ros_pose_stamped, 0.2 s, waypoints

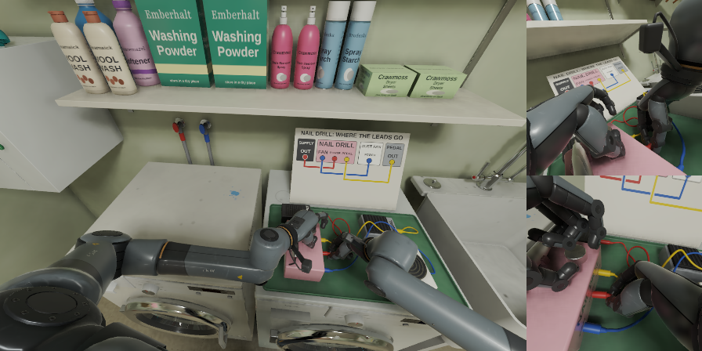R 483 -86 23, -24 42 -88, 96 -1 -26, 0, tips 22 44 122, 24 55 122, 6 44 75, -13 41 67. L 504 -28 98, 34 -46 -82, -87 18 -46, 15, tips 17 -24 106, 26 -68 109, 6 -44 75, -13 -41 66. Base. Camera 128 27 629, 71 23 -66, 31 -95 0
right_pose: {position: {x: 0.4831, y: -0.0864, z: 0.0233}, orientation: {x: -0.709, y: -0.661, z: -0.057, w: 0.240}}
right_gripper: {position: 0.0000}
right_thumb: {thumb_x: 0.0216, thumb_y: 0.0442, thumb_z: 0.1222}
right_index: {index_x: 0.0243, index_y: 0.0553, index_z: 0.1218}
right_middle: {middle_x: 0.0056, middle_y: 0.0438, middle_z: 0.0746}
right_ring: {ring_x: -0.0131, ring_y: 0.0405, ring_z: 0.0667}
left_pose: {position: {x: 0.5045, y: -0.0285, z: 0.0976}, orientation: {x: -0.566, y: 0.768, z: -0.299, w: 0.003}}
left_gripper: {position: 0.0151}
left_thumb: {thumb_x: 0.0174, thumb_y: -0.0243, thumb_z: 0.1061}
left_index: {index_x: 0.0259, index_y: -0.0677, index_z: 0.1090}
left_middle: {middle_x: 0.0056, middle_y: -0.0440, middle_z: 0.0747}
left_ring: {ring_x: -0.0131, ring_y: -0.0406, ring_z: 0.0664}
base: {forward: 0.0000, left: 0.0000, turn_left: 0.000}

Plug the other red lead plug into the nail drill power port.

right_pose: {position: {x: 0.4846, y: -0.0873, z: 0.0232}, orientation: {x: -0.708, y: -0.661, z: -0.057, w: 0.241}}
right_thumb: {thumb_x: 0.0235, thumb_y: 0.0520, thumb_z: 0.1192}
right_index: {index_x: 0.0235, index_y: 0.0482, index_z: 0.1188}
right_middle: {middle_x: 0.0056, middle_y: 0.0438, middle_z: 0.0745}
right_ring: {ring_x: -0.0131, ring_y: 0.0405, ring_z: 0.0660}
left_pose: {position: {x: 0.5046, y: -0.0296, z: 0.0855}, orientation: {x: -0.567, y: 0.765, z: -0.306, w: 0.008}}
left_gripper: {position: 0.0234}
left_thumb: {thumb_x: 0.0154, thumb_y: -0.0161, thumb_z: 0.1071}
left_index: {index_x: 0.0258, index_y: -0.0680, index_z: 0.1090}
left_middle: {middle_x: 0.0056, middle_y: -0.0439, middle_z: 0.0741}
left_ring: {ring_x: -0.0133, ring_y: -0.0407, ring_z: 0.0668}
base: {forward: 0.0000, left: 0.0000, turn_left: 0.001}
